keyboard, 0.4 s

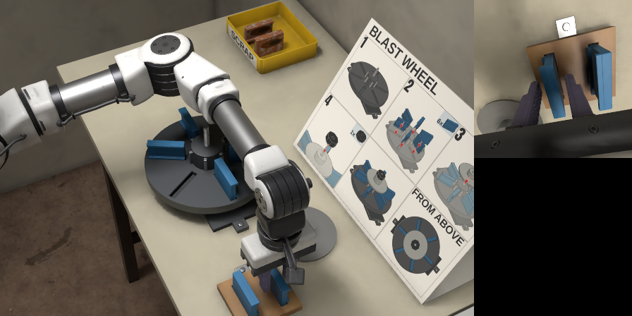R 63 996 650, 0 100 0, -90 0 -44, 32. Base. Camera 1036, 0 73 68, 100 0 0

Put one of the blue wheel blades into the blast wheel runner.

> x32
